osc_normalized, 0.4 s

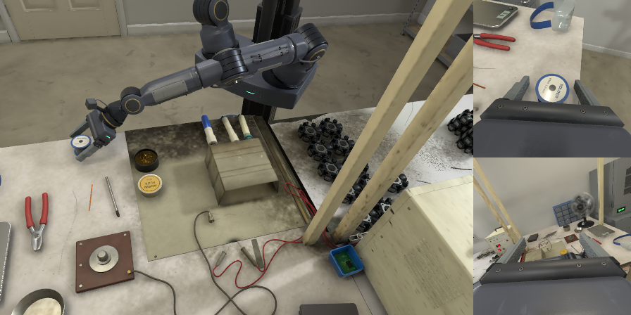R 417 -254 426, 79 61 -7, 59 -78 -22, 110. L 740 -261 25, 69 -47 -56, -56 -83 0, 92. Camera 1141 416 798, -61 -24 -75, -47 88 11

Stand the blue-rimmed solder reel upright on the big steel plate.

[0.000, 0.000, 0.000, 0.000, 0.000, 0.000, -1.00, 0.005, -0.002, 0.002, 0.000, 0.000, 0.000, 0.09]
